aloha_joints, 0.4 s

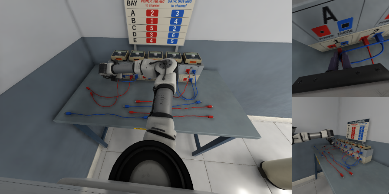R joints 14 102 -104 94 -121 73 91, 848 270 48, 64 -4 -76, -4 -100 2, 13. Torso joints 606. Base. Head 5 50. Camera 246 3 544, 64 6 -76, 9 -100 0
[0.239, 1.773, -1.817, 1.633, -2.107, 1.280, 1.582, 0.12, 0.606, 0.000, 0.000, 0.000, 0.088, 0.871]

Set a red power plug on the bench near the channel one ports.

[0.213, 1.762, -1.810, 1.623, -2.102, 1.250, 1.563, 0.00, 0.606, 0.000, 0.000, -0.001, 0.087, 0.871]
